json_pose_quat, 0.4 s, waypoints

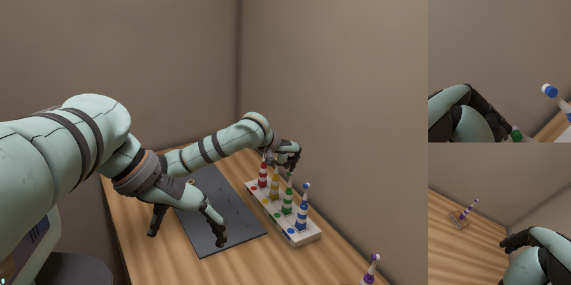R 340 31 1205, 0 0 -100, 100 0 0, 81, tips 13 -10 103, 18 89 104, 3 90 105. L 551 483 995, 17 10 -98, -84 -51 -20, 0, tips 17 -36 68, 15 -37 103, 5 -37 63. Base. Camera 423 -310 1586, -10 84 -54, 99 10 -2
{"right": {"position": [0.340, 0.031, 1.205], "rotation": [0.000, -0.707, -0.708, 0.002], "gripper": 0.081, "thumb": [0.013, -0.010, 0.103], "index": [0.018, 0.089, 0.104], "middle": [0.003, 0.090, 0.105]}, "left": {"position": [0.551, 0.483, 0.995], "rotation": [0.086, -0.866, 0.490, -0.052], "gripper": 0.000, "thumb": [0.017, -0.036, 0.068], "index": [0.015, -0.037, 0.103], "middle": [0.005, -0.037, 0.063]}, "base": [0.000, 0.000, 0.000]}

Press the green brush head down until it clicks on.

{"right": {"position": [0.342, 0.034, 1.205], "rotation": [0.000, -0.707, -0.707, 0.002]}, "left": {"position": [0.562, 0.468, 1.010], "rotation": [0.084, -0.866, 0.490, -0.049], "thumb": [0.018, -0.037, 0.068], "index": [0.014, -0.044, 0.106]}}
